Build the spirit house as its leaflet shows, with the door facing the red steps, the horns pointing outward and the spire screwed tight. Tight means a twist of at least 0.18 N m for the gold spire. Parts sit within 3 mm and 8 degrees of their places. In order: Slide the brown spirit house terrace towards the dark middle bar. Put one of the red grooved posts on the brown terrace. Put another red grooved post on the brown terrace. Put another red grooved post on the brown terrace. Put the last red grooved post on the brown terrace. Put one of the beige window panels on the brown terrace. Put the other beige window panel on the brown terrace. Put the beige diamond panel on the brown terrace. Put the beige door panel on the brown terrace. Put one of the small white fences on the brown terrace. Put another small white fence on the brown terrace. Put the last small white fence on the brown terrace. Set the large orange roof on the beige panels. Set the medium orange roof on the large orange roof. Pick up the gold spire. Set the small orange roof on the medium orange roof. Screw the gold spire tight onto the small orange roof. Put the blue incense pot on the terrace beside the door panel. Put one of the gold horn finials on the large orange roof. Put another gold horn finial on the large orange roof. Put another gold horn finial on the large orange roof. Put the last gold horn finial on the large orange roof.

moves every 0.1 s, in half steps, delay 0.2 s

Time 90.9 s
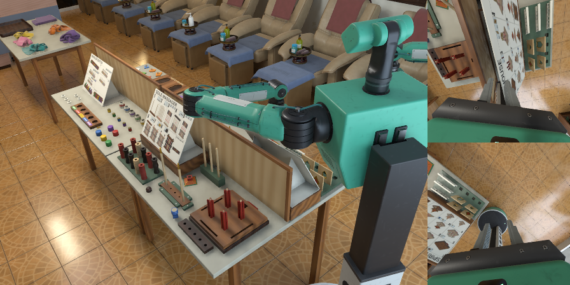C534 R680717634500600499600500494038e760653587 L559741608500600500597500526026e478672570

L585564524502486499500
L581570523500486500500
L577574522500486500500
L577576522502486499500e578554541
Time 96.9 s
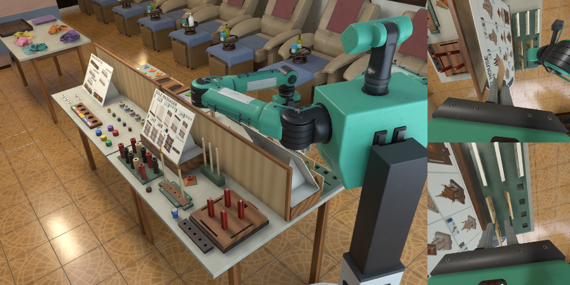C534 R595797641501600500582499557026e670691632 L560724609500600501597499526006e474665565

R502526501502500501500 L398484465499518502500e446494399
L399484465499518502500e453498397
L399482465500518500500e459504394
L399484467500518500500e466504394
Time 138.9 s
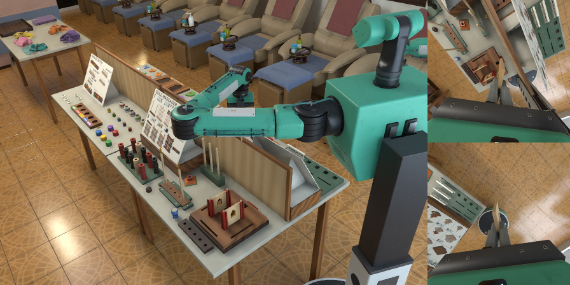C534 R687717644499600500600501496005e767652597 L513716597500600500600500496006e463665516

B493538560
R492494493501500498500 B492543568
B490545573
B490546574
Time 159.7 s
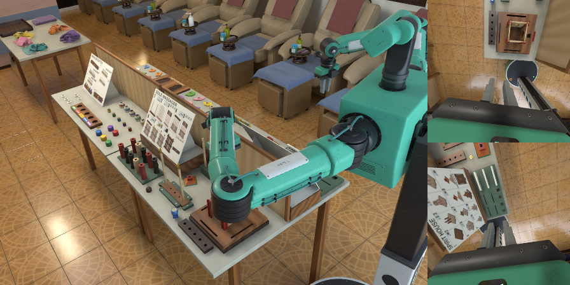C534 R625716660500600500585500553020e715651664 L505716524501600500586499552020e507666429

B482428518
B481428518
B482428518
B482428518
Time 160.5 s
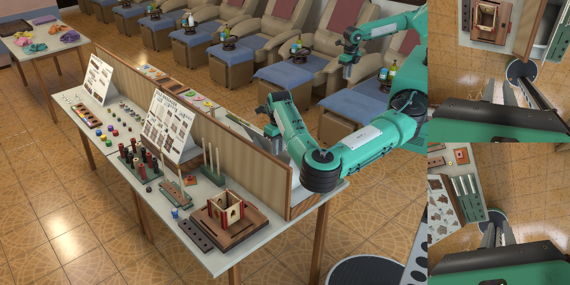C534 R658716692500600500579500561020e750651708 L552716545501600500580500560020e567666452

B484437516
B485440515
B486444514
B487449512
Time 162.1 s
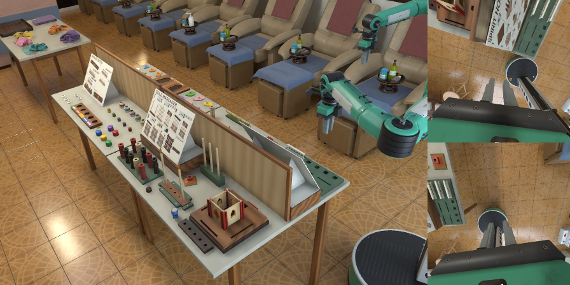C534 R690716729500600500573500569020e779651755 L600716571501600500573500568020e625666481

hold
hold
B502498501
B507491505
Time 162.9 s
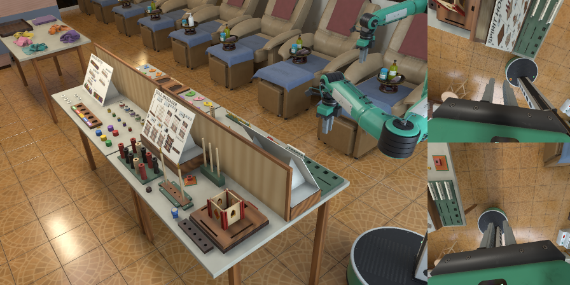C534 R683716737500600500570500571020e773651765 L599716577500600501571499571020e626666487

B539452524
B540450525
B540451526
B538454524
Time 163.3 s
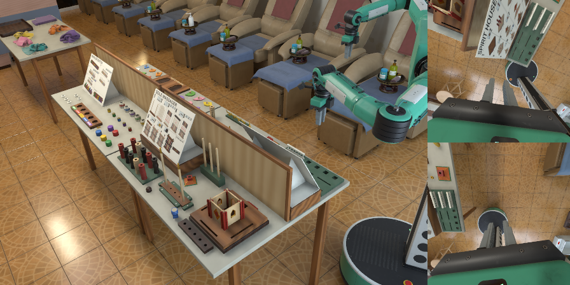C534 R670717758500600499566500575020e757651792 L596716593501600500566500575020e629666504

B534458521
B528465518
B521474514
B514483508
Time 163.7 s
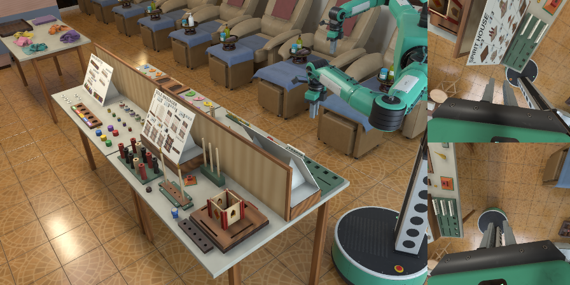C534 R655717776500600499561501579020e740651815 L592716606501600500561500579020e631666520

hold
hold
hold
hold
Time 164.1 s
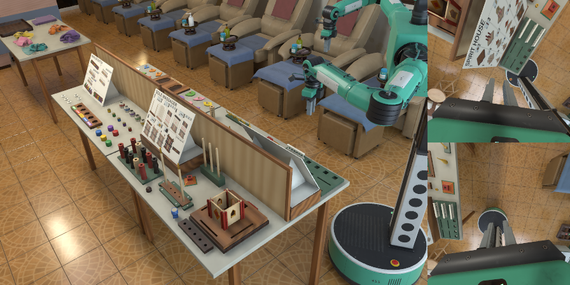C534 R652716780500600499560501580020e736651820 L591716609500600500560500580020e632666523

hold
hold
hold
hold
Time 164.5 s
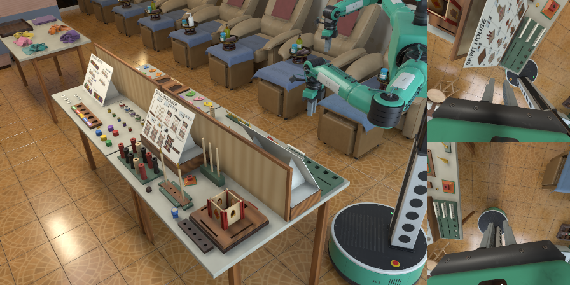C534 R652716779500600500560500580020e736651820 L591716608501600500560499580020e631666524

hold
hold
R501500496500500500512
R491514486500502500500
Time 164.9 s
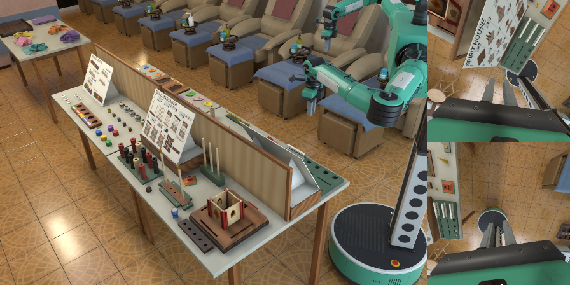C534 R652716779500600500560500580020e736651820 L592716608500600500560500580020e631666523

R482532470
R471550450500504500500
R464562434500506500500
R459566427500506500500e394486484
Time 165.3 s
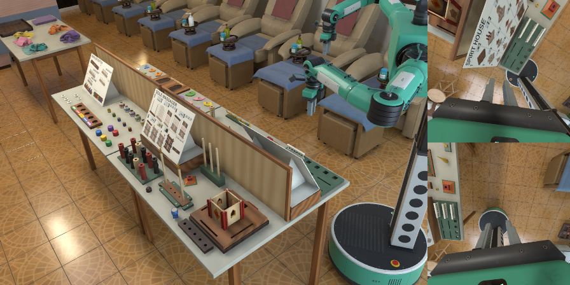C534 R648723773500600500561500579032e727649820 L591716608500600500560500580020e631666524

R459568427501506502500
R459568427501508502500
R460570429499508503500
R460570429499506503500
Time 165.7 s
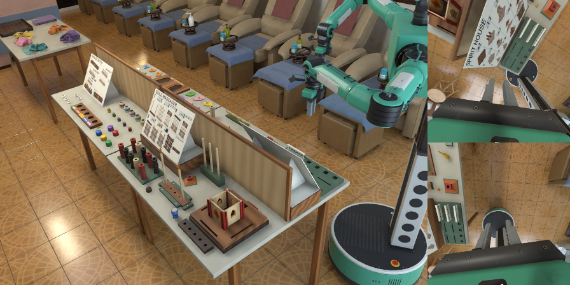C534 R639737758501600500565499576032e704648815 L591716608501600500560500580020e631666523

R460570429498506501500e393526457
R458570428500508500500
R458570429501508502500
R460570429501506502500
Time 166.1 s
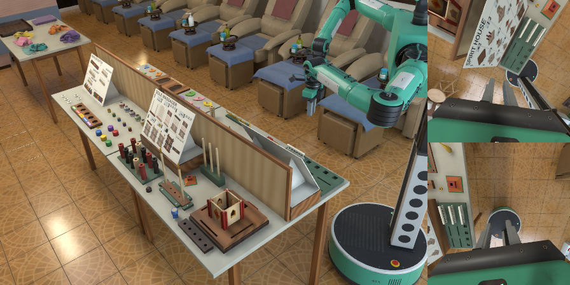C534 R630753743501600500569499572032e682654806 L591716608500600500560500580020e631665523

R460568429499506503500
R458568429499506503500e423552437
R459568431499508503500e428550435
R459568431501508502500
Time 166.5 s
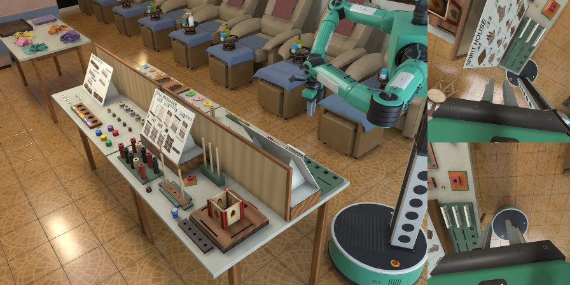C534 R621768727500600500572500569032e664664794 L591716608501600500560499580020e631666523

R459568431500506500500
R460568429498506501500
R461570431499506503500
R461570433501508502500
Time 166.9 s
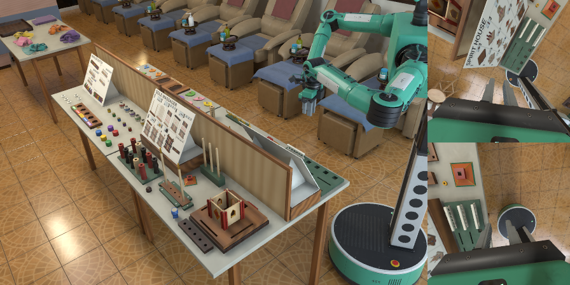C534 R612783712501600500576499565032e652676779 L591716608500600500560499580020e632666523

R459568433501508502500
R459570431501506502500
R462572435501506502500
R470580447499506503500
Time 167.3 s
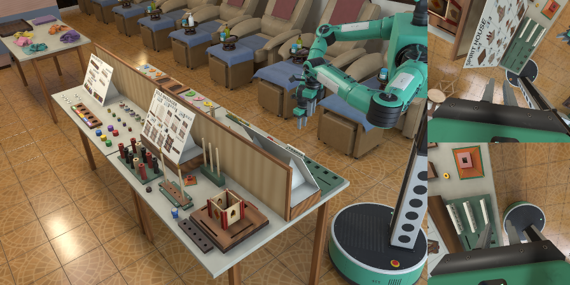C534 R603798697501600500579499561032e644690762 L591716608500600500560499580020e631666523

R477584461499504503500
R487572481
R496550495
R501524504
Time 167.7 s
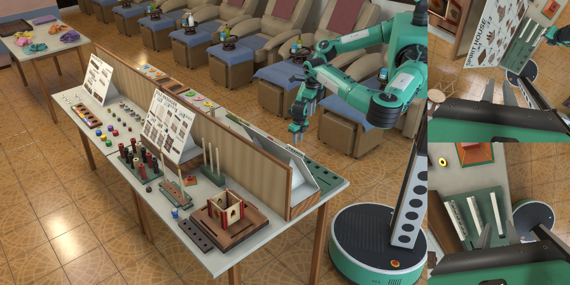C534 R598815687501600500581500559032e644705747 L591716608501600500560499580020e631666523

hold
hold
hold
hold
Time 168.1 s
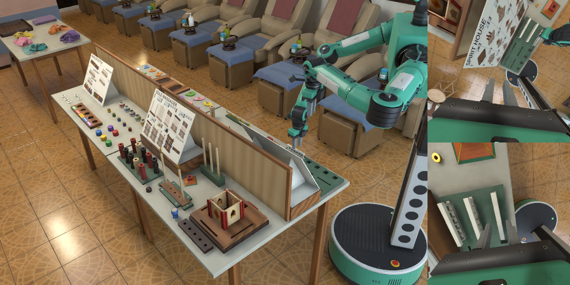C534 R598819687500600500581500559032e644707746 L591716608501600500560499580020e631666524

hold
R506514498499500498500
R510528497
R508532498
R504528499
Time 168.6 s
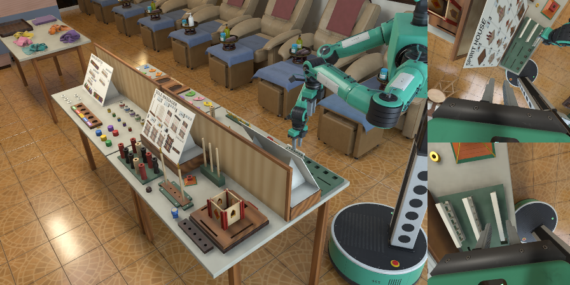C534 R598822687501600500581499559032e645710744 L591716608501600500560499580020e631666523

R504518501
hold
hold
R503498501500500500474
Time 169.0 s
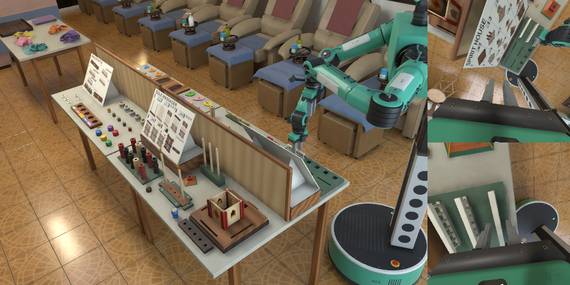C534 R598826687501600500581500559032e646713742 L591716608501600500560499580020e631666523

hold
hold
hold
hold
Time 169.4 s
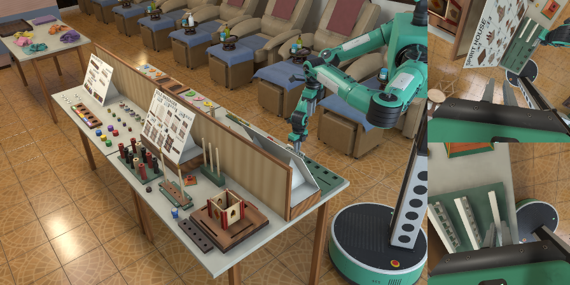C534 R598826687501600500581499559011e646713742 L591716608501600500560499580020e631666524

hold
R503474501e492480502 L503516516500502500512
R503448501 L502536531500504500500
R503418501 L498558547500506500500
R503402503 L498574559500506500500
R504390507 L498582566500506500500
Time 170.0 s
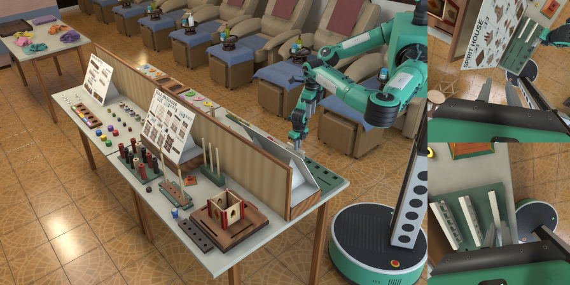C534 R599819687501600500581499559011e644705746 L591722612501600500562499579032e627667527

R511390515 L500584565501508502500
R523398532500496500500 L500582563501508502500
R536408551500494500500 L500582565501508502500e451530562
R543420566500494500500 L500582565500508500500
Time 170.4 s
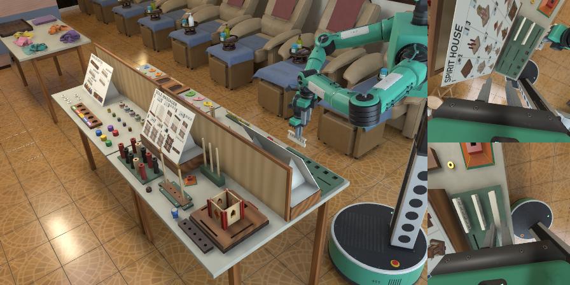C534 R600797689500600500580500559011e642689757 L590740625501600500566499575032e616674538

R546428576499494498500 L498582566500508500500
R549434579499492498500e538442578 L498584566501508502500
R548434577500492500500 L498584564501508502500
R548432577502492499500 L497582562501508502500
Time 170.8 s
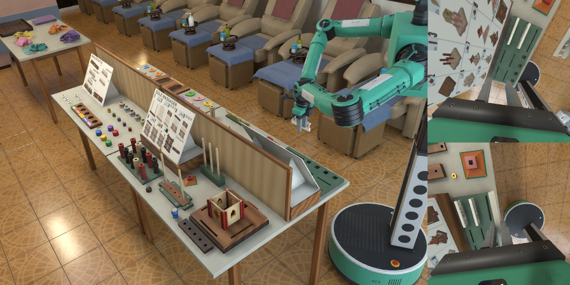C534 R609779705500600499577500564011e649675775 L589760641501600500571500571032e607682552

R549432579501494497500 L497582562501506502500e474544576
R551434578499494498500 L500582563501506502500e477544579
R551434578500492500500 L498582566501508502500e484550579
R549434579502492499500 L498582564500508500500e490554579
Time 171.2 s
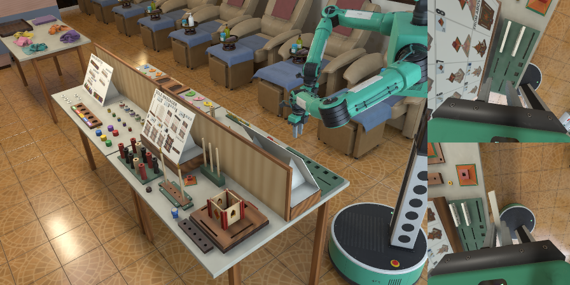C534 R618766719500600500574500567011e661663791 L588776652501600499574500568032e601692568

R548432577502492499500 L498582564500508500500e494550580
R548434575500494500500 L497582562501508502500e499550580
R548434577499494498500 L496584560503508501500e505554580
R548434577501492497500 L498586551503506501500e511554574
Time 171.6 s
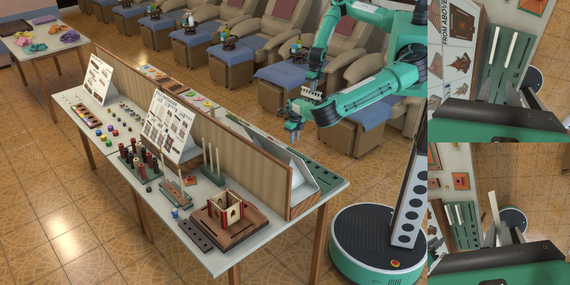C534 R627752736500600500570500571011e679654805 L587795667501600499578500563032e600703585

R550432576502492499500 L498586539501504502500e516552568
R549432574500494500500 L499570521e516542549
R548432575500494500500 L499548509
R548432575502492499500 L500522500
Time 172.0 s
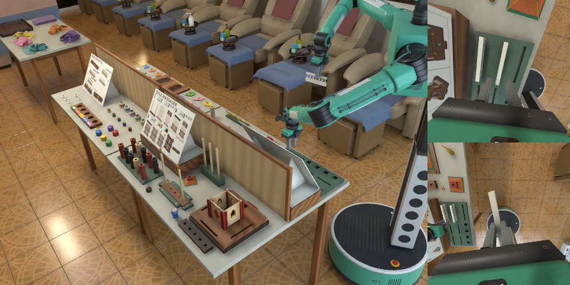C534 R637738752499600500566501575011e702648814 L586813677501600499580500560032e603713598

R547434573501492497500
R546434571501494497500
R544438570502494499500e591506508
R535450556502494499500
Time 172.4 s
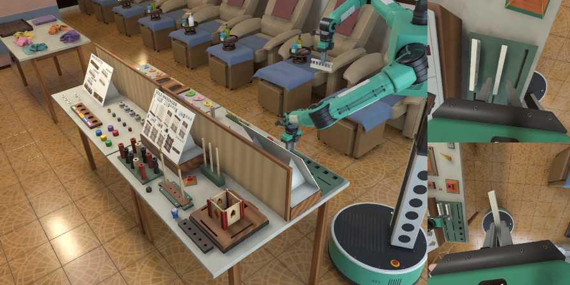C534 R647725768500600499562501578011e725649819 L586818678500600500580500560032e604715599

R524464536
R512480517
hold
R499498498500500500500
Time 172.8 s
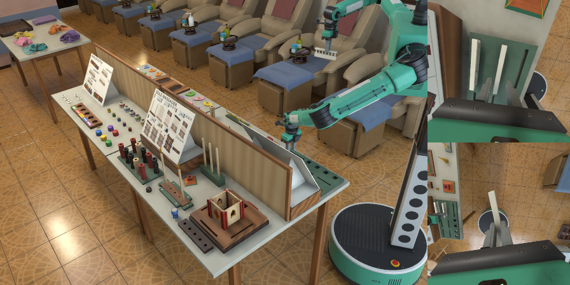C534 R653715779500600500560500580011e737651820 L586818678500600500580500560032e604715599

hold
L501500497500502500500
L499512503
L496526506500502500500
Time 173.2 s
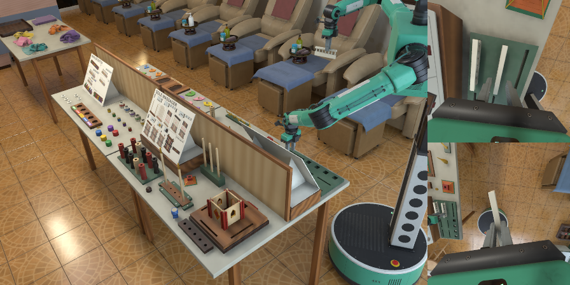C534 R653715779500600500560500580011e737651820 L586818678500600500580500560032e604715599

L495532504
L497530499
L499518498
hold
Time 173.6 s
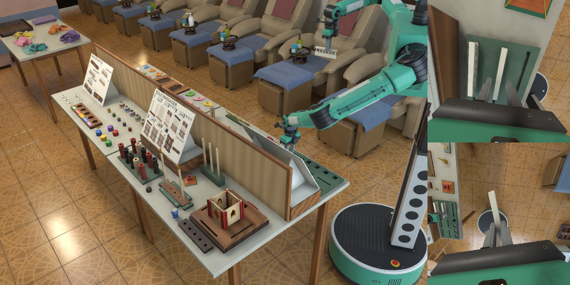C534 R653715779500600500560500580011e737651820 L585824679501600499581500559032e606719603

hold
L503498497502500499475
hold
hold
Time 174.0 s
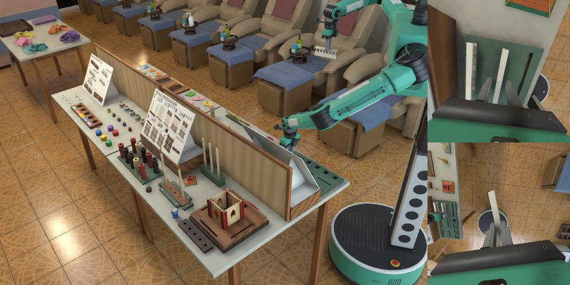C534 R653715779500600500560500580011e737651820 L585825679501600500581500559024e606719603

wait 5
L499500498
hold
hold
hold
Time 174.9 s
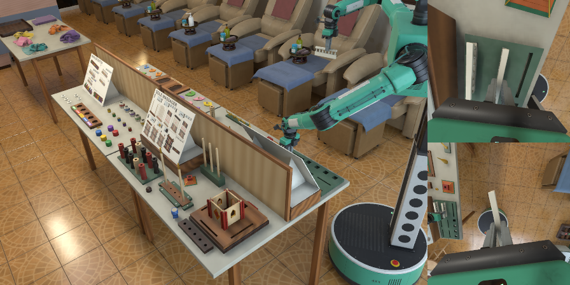C534 R653715779500600500560500580011e737651820 L585825679501600500581499559011e606719603

L501474497
L501446497e483470487
L503418489e476452470
L505400475500498500500e474444454
L507396456500496500500e479444435
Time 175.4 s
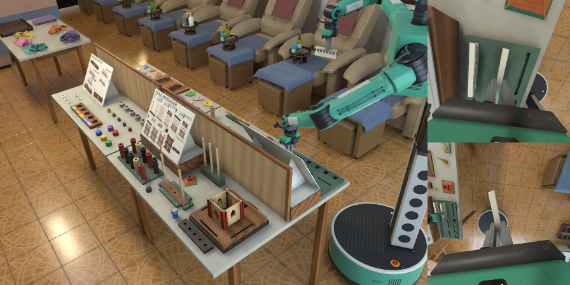C534 R653715779500600500560500580011e737651820 L585818679501600500581499559011e603713599

L508402441500492500500e486446425
L509406432499490498500e493446420
L509406430499492498500
L511406429499492498500
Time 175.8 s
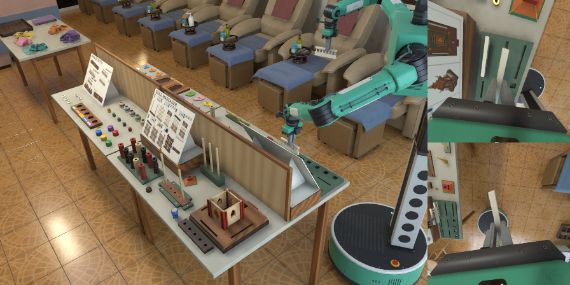C534 R653715779500600500560500580011e737651820 L586797669500600500578500562011e600701582

L511406431500492500500
L509406432500492500500
L509408430497490499500e517446429
L509408430497490499500e521446430
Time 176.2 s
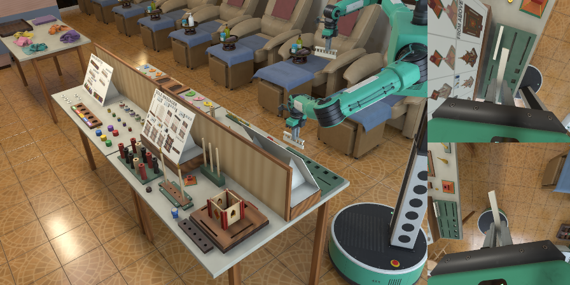C534 R653715779500600500560500580011e737651820 L588777655500600501575500566011e602690565

L511406431500492500500e528448430
L511406431500492500500
L509406430500492500500
L509408430499492498500
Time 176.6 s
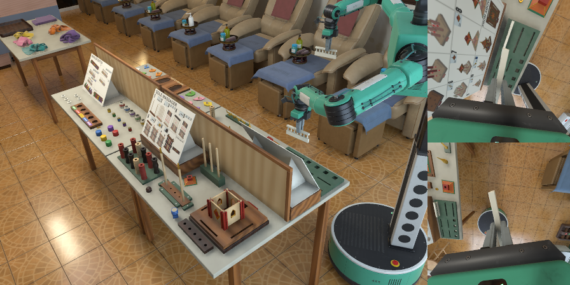C534 R653715779500600500560500580011e737651820 L589758640499600500570500571011e608679549

L509408432499492498500
L509406432500490500500
L509406432498490501500
L509408432497492499500e547468451
